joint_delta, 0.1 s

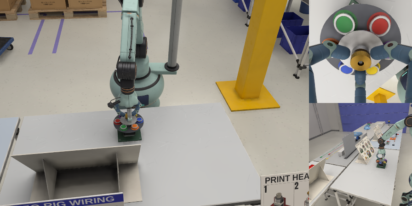R joints 3 12 115 0 45 168, 410 -21 100, 0 -1 -100, -99 -17 0, 34, tips 0 -25 132, 21 12 132, -22 12 132. Torso joints 268. Base. Camera 1454 64 990, -79 2 -61, 1 100 2

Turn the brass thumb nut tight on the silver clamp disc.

R500500501500499375501t500500501i501501501m499501500 B500500500
